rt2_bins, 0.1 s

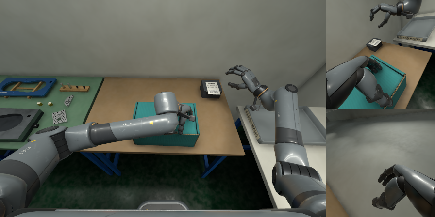R 695 -347 239, 70 52 -50, 40 30 87, 46, tips 16 15 124, 26 78 125, 6 78 125, -15 78 121. L 462 -98 168, -19 -15 -97, -88 46 11, 82, tips 17 3 124, 28 -95 125, 6 -96 125, -17 -96 121. Base. Head 0 52. Camera 124 0 710, 62 0 -79, 0 -100 0

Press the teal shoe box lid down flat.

0 128 128 126 128 128 128 131 128 128 128 128 128 128 128 128 128 128 128 128 128 128 128 128 128 128 37 128 128 128 128 128 128 128 128 128 128 129 128 128 128 128 128 128
